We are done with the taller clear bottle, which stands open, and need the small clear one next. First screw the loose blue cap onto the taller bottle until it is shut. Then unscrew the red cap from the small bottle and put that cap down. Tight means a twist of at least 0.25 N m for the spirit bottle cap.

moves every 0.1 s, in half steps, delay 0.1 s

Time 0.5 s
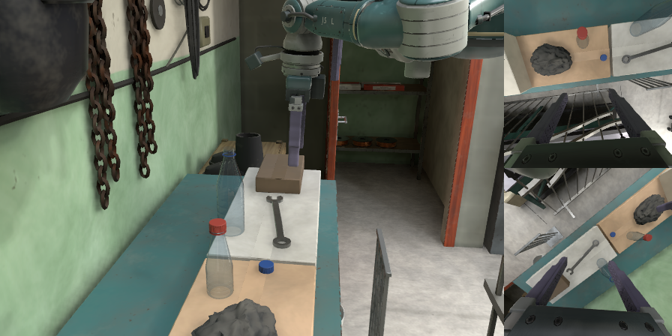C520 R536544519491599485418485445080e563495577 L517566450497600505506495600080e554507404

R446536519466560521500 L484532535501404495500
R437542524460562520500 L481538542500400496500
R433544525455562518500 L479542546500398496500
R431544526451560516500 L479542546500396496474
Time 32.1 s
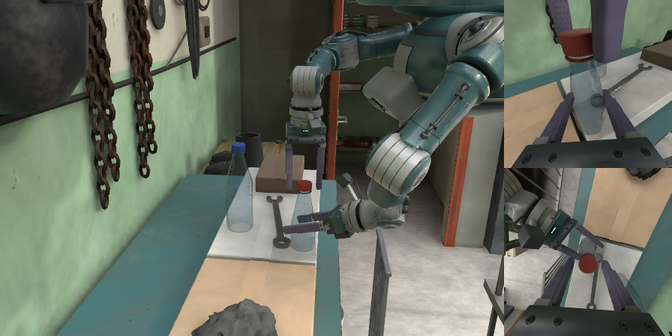C520 R526598491500600500400500499048e552529540 L521623495424538553557500582055e556561426

R500500500500500500460
R500500500500500500465
hold
hold
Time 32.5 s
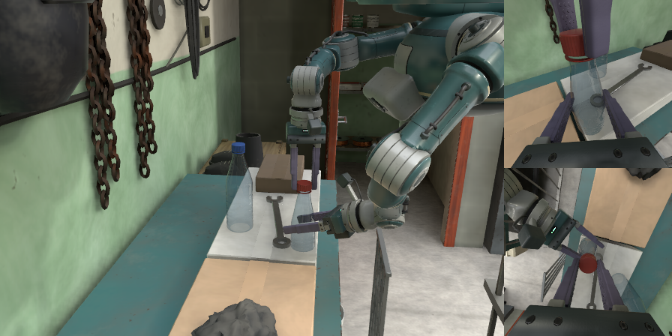C520 R526598491500600500400500499032e552529540 L521623495424538553557500582055e556561426

hold
R500500500500484500500
R500500500500464500500
R500500500500432500500 L501500502500502500500
R500500500500404500500e498492497 L501500502500504500500
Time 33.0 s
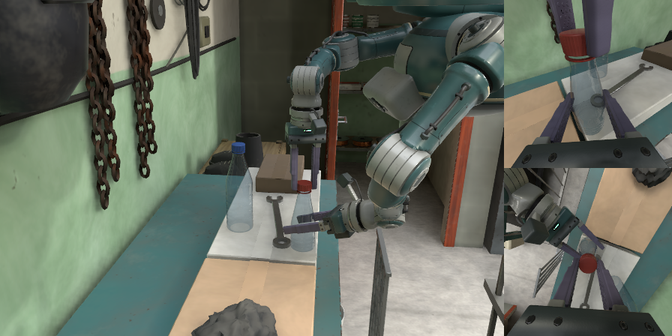C520 R526598491500600500403500476032e552529540 L521623495423538552556500583055e556561426

R500500500500390500500
R500498500500388500500
R500498500500388500500
R500500500500388500500
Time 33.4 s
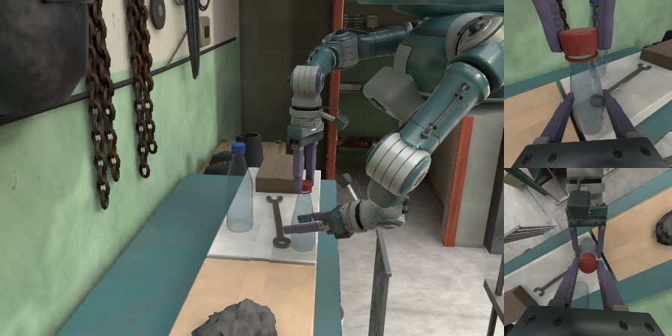C520 R526598491499600500449499414032e552528540 L521622495424538553557500582055e556561426

R502500499502388499500e500494496
R502500499502388499500
R500498500502388499500
R501500502502390499500
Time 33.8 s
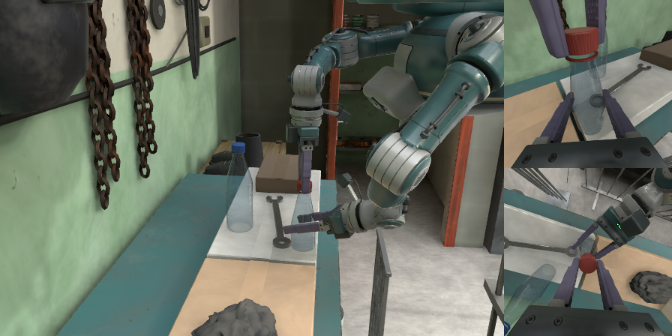C520 R526598491499600500527500404032e552528540 L521623495424538553557499582055e556561426

R501500502502390499500
R501500502502390499500e499492498
R501498502502388499500
R501498502503388501500
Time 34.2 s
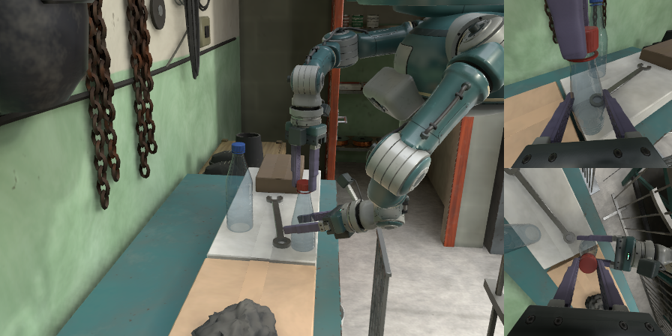C520 R526598491500600499588500452032e551527540 L521623496424538553557500582055e556561425

R501498502503390501500
R501500502503388501500
R499500503503390501500e500494496
R499500503503390501500
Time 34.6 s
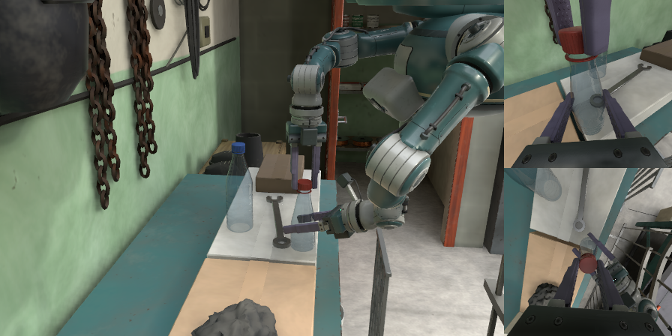C520 R527598491500600499596501529032e551527540 L521623495424538553557500582055e556561426

R499498503503390501500
R499500503503388501500
R499498503503388501500
R498498501501388502500e499492498
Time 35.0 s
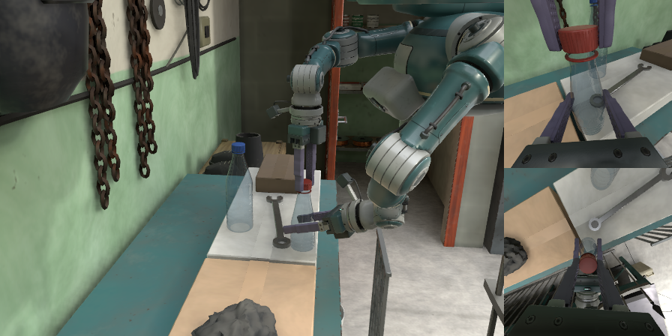C520 R527597491501600499546501589032e551527540 L521622495424538553557500582055e556561426

R498498501501388502500
R498498501501390502500 L502500499
R498498501501388502500
R500500500501394502500
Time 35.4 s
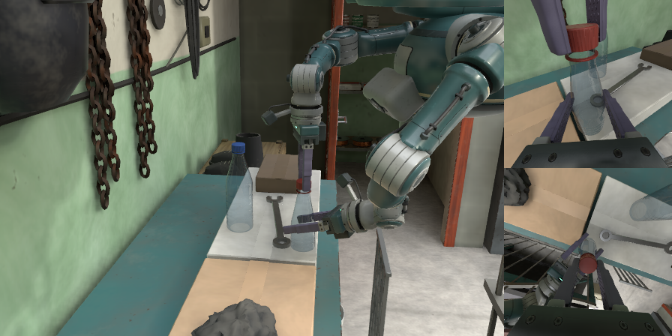C520 R526597491500600500469500595032e551526540 L521623495424538553557500582055e556561425

R500494500500434500500
R500490500500474500500
R500492500
hold
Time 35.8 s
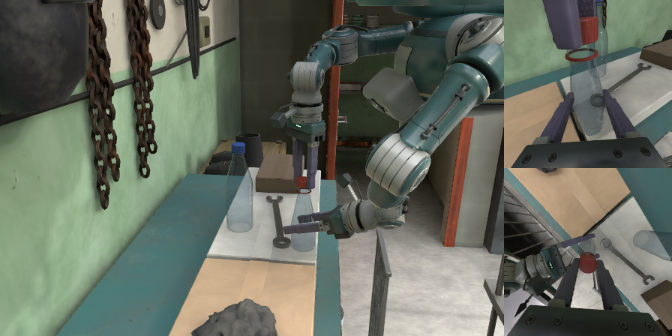C520 R527596491500600500442500582032e551526540 L521623495424538553557500582055e556561425

R500498500500500500500
hold
R500496500
R500482500e499482503
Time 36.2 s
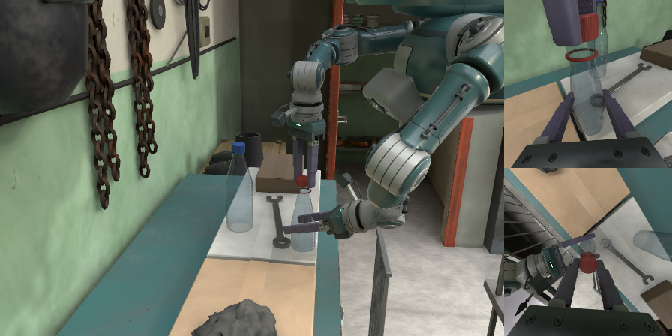C520 R527595491500600500442500582032e551525540 L521623495424538553557500582055e556561425

R500466507
R504464530500508500500
R510472559499516498500 L498500497
R513492586499526498500 L485500488500494500500
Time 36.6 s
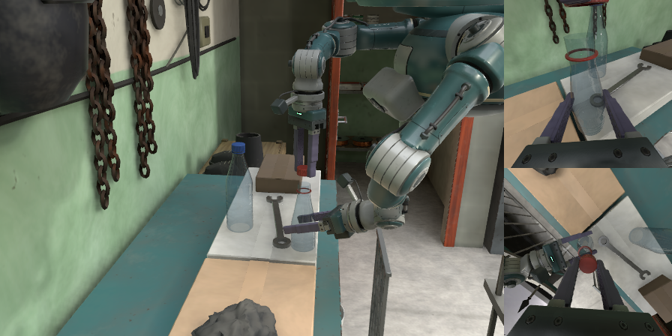C520 R528589498499600500447500585032e551521547 L521623495424538553557500582055e556561425

R516512598502532499500 L468498475500490500500
R514550585502534499500 L451498462500484500500
R511582564502536499500e518534548 L438496449499480498500
R508602540502536499500 L428496441499478498500
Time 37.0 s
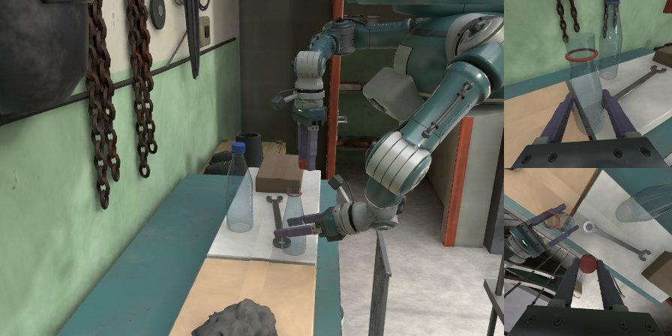C520 R530598515500600500469500595032e555525563 L512622488419538545548500588055e555559423

R504608526500534500500 L421494436500478500500e490480492
R503614517500534500500 L417496433500476500500
R502612515501536502500 L419496432500476500500
R502604511501536502500 L421498431500478500500
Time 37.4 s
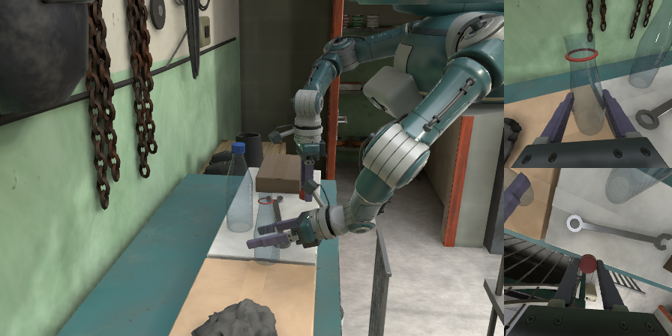C520 R531621519501600500494500600032e557537562 L495621474413538531533499594055e554556421

R500594507499534503500 L418498431498478501500
R500574504499528503500 L424504437498478501500
R499560503500522500500 L430514442500478500500
R498538501500512500500 L450526456500482500500
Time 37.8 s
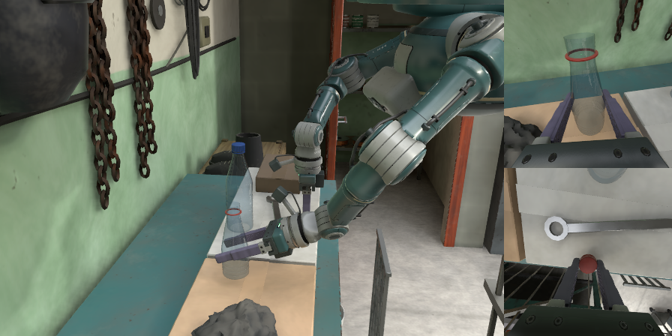C520 R531638521500600500515500599032e560548557 L478622461409538517518500598055e552556424

R500522500 L468534470500486500500
L487532487500492500500
L497524495500496500500
hold
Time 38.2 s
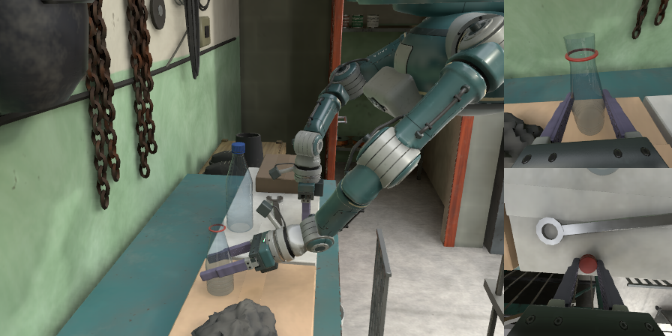C520 R532641521500600500517500599032e561549555 L474628457408538511511500599055e554560431

L501504502
hold
hold
R500500500500500500522 L500500500500500500525
hold
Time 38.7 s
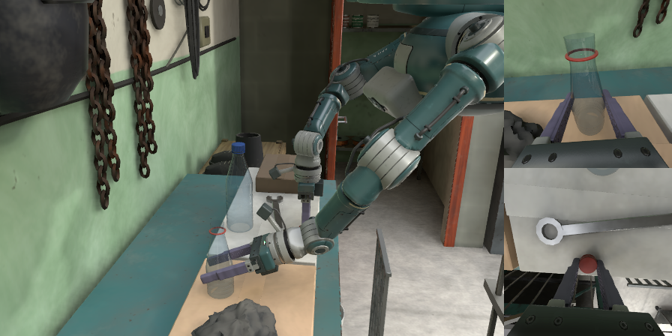C520 R531641521500600500517500599032e561549555 L474629457408538510511500599055e554561432

hold
hold
hold
hold
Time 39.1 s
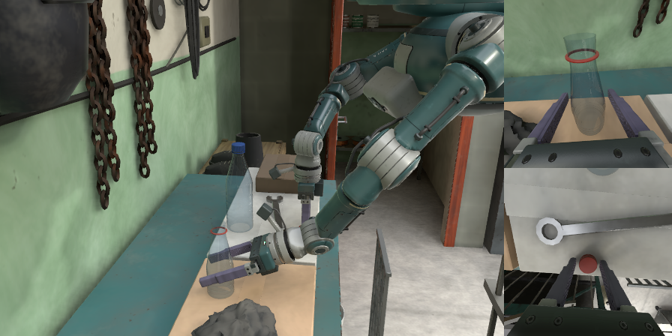C520 R531641521500600500517500599054e561549555 L474629457408538510511500599080e554561432

hold
hold
R500490500 L509498499
R500472500 L522492498
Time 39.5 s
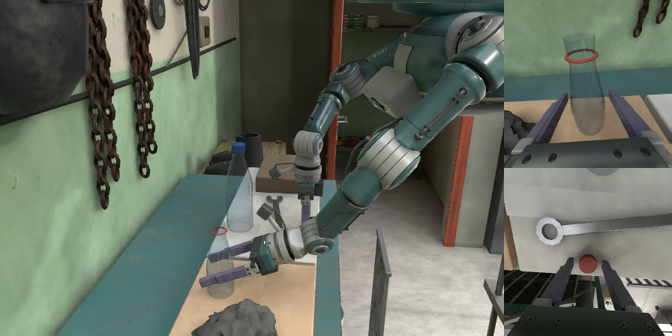C520 R532640521500600500517500599054e561549556 L474629457408538510511500599080e554561431

R498450501 L540482497
R500432500 L557474493e501476443
R500418500500500500526 L567472492
R500416500e489448528 L570472492
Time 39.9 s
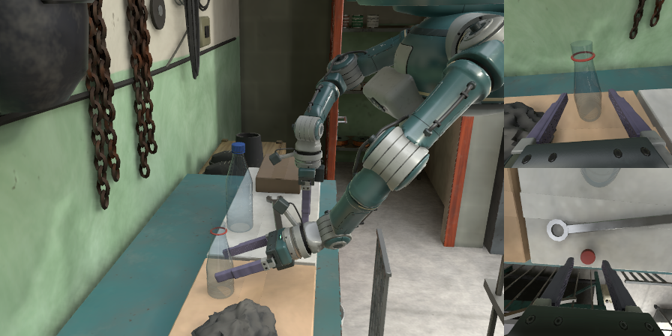C520 R531627521500600500517500599054e559542562 L485624456408538510511500599080e555556420

R500424500 L564474494
R500438500 L552480494
R500460500 L533486496
R500482500 L515494498
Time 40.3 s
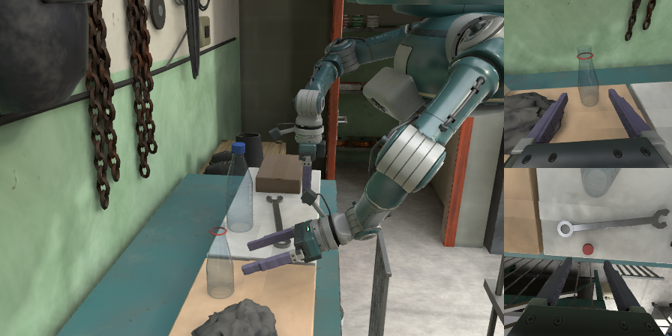C520 R531614521500600500517500599070e558534565 L496620454408538510511500599080e557554413

hold
hold
hold
hold
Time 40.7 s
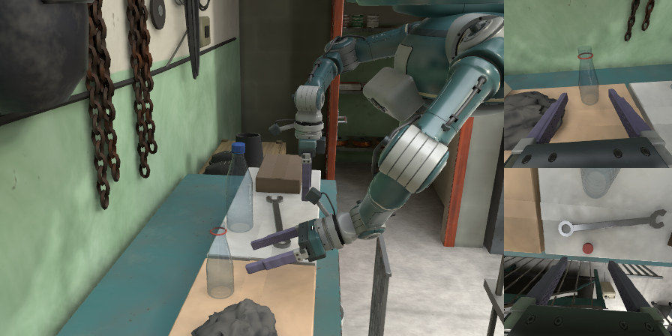C520 R531613521500600500517500599080e558533565 L497620454408538510511500599080e557554413

hold
hold
hold
hold
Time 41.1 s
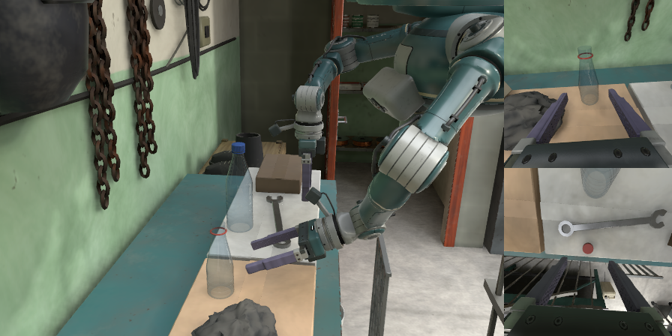C520 R531613521500600500517500599080e558534565 L497620454408538511511500599080e557554413

hold
hold
hold
hold
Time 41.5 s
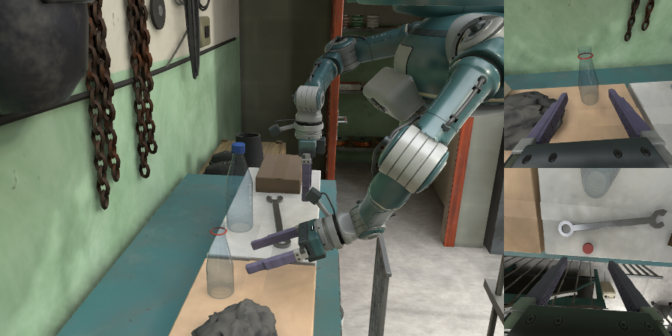C520 R531613521500600500517500599080e558534565 L497620454408538511511500599080e557554413

done
